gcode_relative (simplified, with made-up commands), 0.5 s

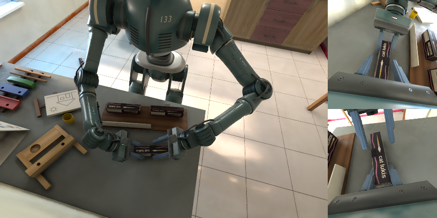R 495 70 17, -20 72 -67, 96 27 0, 35. L 484 132 60, 20 -74 -64, -96 -28 3, 53. Base. Camera 716 186 680, -57 -10 -82, -24 97 6

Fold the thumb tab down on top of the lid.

T1 G91 G1 X0.0 Y0.0 Z0.0 A0.0 B0.0 C0.0 S32.3
T2 G91 G1 X-10.6 Y18.0 Z-22.4 A1.4 B-0.6 C0.0 S53.0
